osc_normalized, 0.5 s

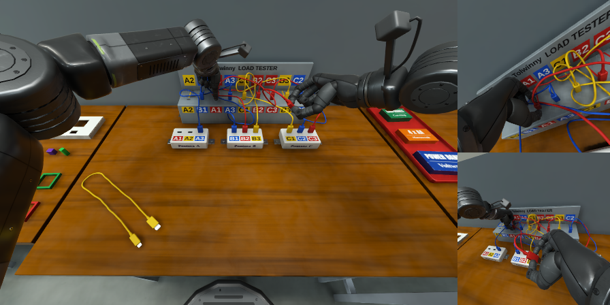R 534 -143 190, 4 71 -70, 100 -6 0, 5, tips 17 32 107, 18 60 108, 7 45 62, -10 43 56, -22 41 50. L 739 45 109, 7 -5 -100, -99 -10 -6, 8, tips 15 -31 125, 15 -64 125, 7 -44 74, -10 -40 69, -21 -39 60. Base. Head 0 36. Camera 199 -2 427, 65 0 -76, 0 -100 0

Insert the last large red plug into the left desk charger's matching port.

[0.000, 0.000, 0.000, 0.000, 0.000, 0.000, 1.00, 0.000, 0.000, 0.000, 0.000, 0.000, 0.000, 0.000, 0.000, 0.000, 0.000, 0.000, 0.000, 0.000, 0.000, 0.000, 0.008, 0.006, 0.041, 0.073, 0.072, -0.125, 0.85, 0.000, 0.000, 0.000, 0.000, 0.007, 0.000, 0.000, 0.000, 0.000, 0.000, 0.001, -0.015, 0.000, 0.000, 0.000, 0.000, 0.000, 0.000, 0.000, 0.000]
